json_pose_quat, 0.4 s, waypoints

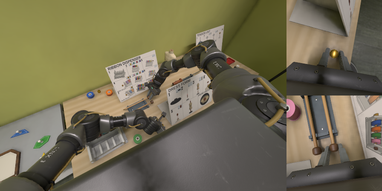R 516 -283 26, -3 41 -91, 100 7 0, 26. L 263 -253 19, 5 -53 -85, -100 -10 0, 29. Base. Camera 115 -32 738, 51 -25 -83, -44 -90 0
{"right": {"position": [0.516, -0.283, 0.026], "rotation": [0.154, -0.666, -0.716, -0.141], "gripper": 0.026}, "left": {"position": [0.263, -0.253, 0.019], "rotation": [0.186, 0.712, -0.646, 0.203], "gripper": 0.029}, "base": [0.000, 0.000, 0.000]}

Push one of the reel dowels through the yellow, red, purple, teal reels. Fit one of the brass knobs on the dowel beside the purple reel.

{"right": {"position": [0.516, -0.284, 0.027], "rotation": [0.153, -0.666, -0.716, -0.141], "gripper": 0.012}, "left": {"position": [0.264, -0.252, 0.021], "gripper": 0.012}}
